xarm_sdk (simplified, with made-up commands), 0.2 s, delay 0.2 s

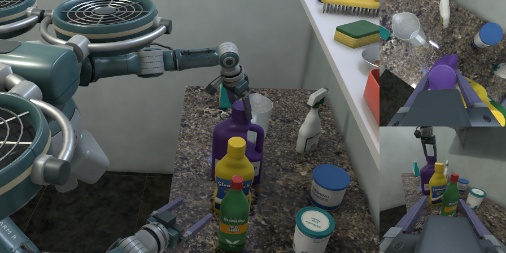R 377 97 235, 37 89 -26, 92 -39 0, 80. L 441 501 282, 21 23 -95, 76 -65 0, 60. Camera 538 -599 1007, -19 79 -58, 97 24 0
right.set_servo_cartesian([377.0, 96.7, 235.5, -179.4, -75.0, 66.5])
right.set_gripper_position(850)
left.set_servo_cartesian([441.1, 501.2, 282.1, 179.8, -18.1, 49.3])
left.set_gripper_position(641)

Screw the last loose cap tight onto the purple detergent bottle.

right.set_servo_cartesian([376.8, 96.2, 235.4, -179.4, -75.0, 66.5])
left.set_servo_cartesian([441.4, 500.0, 279.0, 180.2, -18.2, 13.2])
left.set_gripper_position(559)
